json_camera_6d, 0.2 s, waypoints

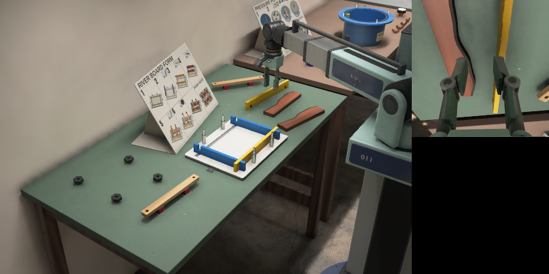R 266 -214 2021, 2 85 53, -74 -35 58, 34. Base. Camera 994, -1 -84 -54
{"arm": {"position": [0.266, -0.214, 2.021], "rotation": [-0.673, 0.400, -0.622, -0.740, -0.347, 0.577], "gripper": 0.034}, "base": [0.000, 0.000, 0.000]}

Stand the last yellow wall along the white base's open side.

{"arm": {"position": [0.261, -0.226, 2.069], "rotation": [-0.694, 0.397, -0.600, -0.720, -0.361, 0.593], "gripper": 0.034}, "base": [0.000, 0.000, 0.000]}
